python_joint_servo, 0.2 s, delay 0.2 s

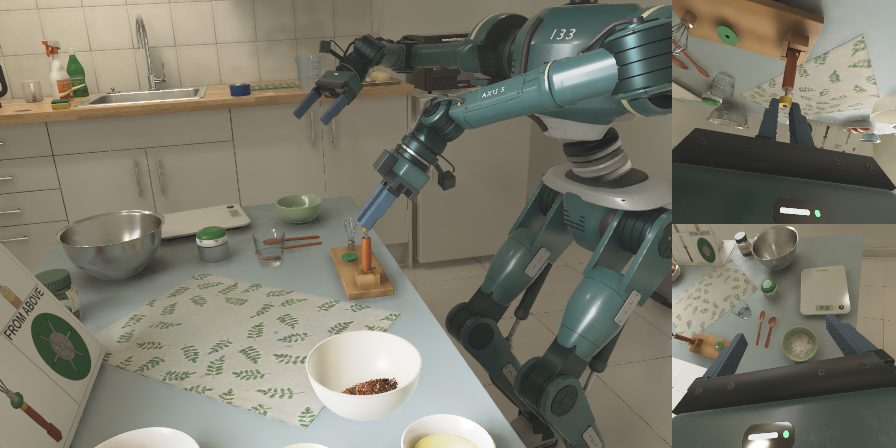R joints 77 77 -71 127 56 -57 -133, 506 -280 249, 77 16 -61, 20 -98 0, 110. L joints 98 38 -112 108 50 -55 -105, 557 118 132, 63 -14 -77, 22 98 0, 16. Torso joints 329. Base. Camera 917 936 450, -33 -88 -34, -93 37 -5
right.servo_j([1.349, 1.347, -1.247, 2.218, 0.977, -0.990, -2.322])
right.gripper.move(0.110)
left.servo_j([1.713, 0.663, -1.951, 1.887, 0.876, -0.961, -1.828])
left.gripper.move(0.016)
torso.move(0.329)
base.move(0.000, 0.000, 0.000)

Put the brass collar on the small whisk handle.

left.servo_j([1.680, 0.656, -1.960, 1.875, 0.834, -0.947, -1.807])
left.gripper.move(0.010)
